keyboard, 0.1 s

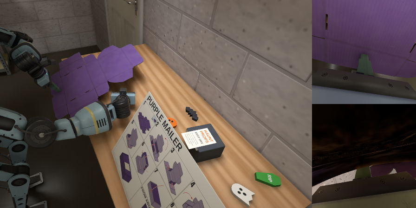R -125 653 809, -6 32 95, -100 -1 -6, 0. L -489 690 842, 37 91 19, 46 0 -89, 0. Base. Camera 677, 4 67 74, 100 -6 0

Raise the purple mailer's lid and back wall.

R> a1 w20 L> r1
